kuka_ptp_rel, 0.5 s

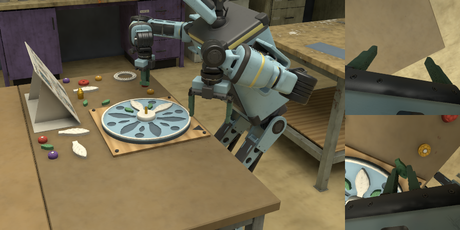R joints 119 49 -86 129 93 -94 -49, 390 -190 92, 0 -1 -100, -77 -63 1, 21. L joints 156 78 -103 98 -79 112 -115, 422 496 243, 0 0 -100, -69 72 0, 110. Torso joints 385. Base. Camera 1000 1500 835, -36 -81 -46, -92 40 1

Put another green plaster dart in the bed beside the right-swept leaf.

R: PTP_REL {A1 0.01, A2 -21.56, A3 -0.58, A4 -7.25, A5 -0.72, A6 0.75, A7 -7.05}
R: GRIP(15.8)
L: PTP_REL {A1 -0.11, A2 0.03, A3 -0.07, A4 0.12, A5 -0.02, A6 -0.11, A7 0.06}
SET_torso({t1 1.0})
